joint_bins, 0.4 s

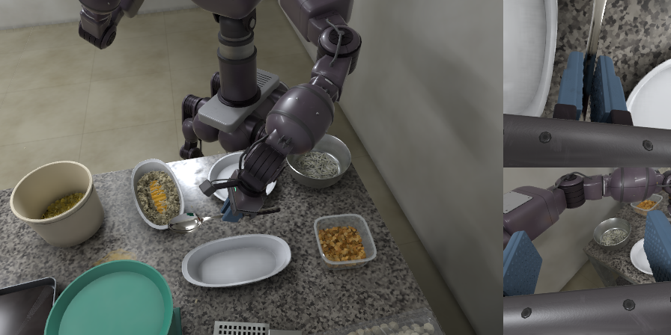R joints 64 16 -19 125 -105 62 11, 456 98 1289, -1 100 -7, 99 0 -15, 94. L joints 59 66 -55 60 -75 56 -49, 737 475 887, 33 -33 -88, -71 -71 0, 11. Torso joints 218. Camera 1116 799 1594, -55 -38 -74, -55 84 -2

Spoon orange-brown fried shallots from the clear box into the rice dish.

128 128 128 128 128 128 128 255 128 137 126 137 127 133 139 0 128
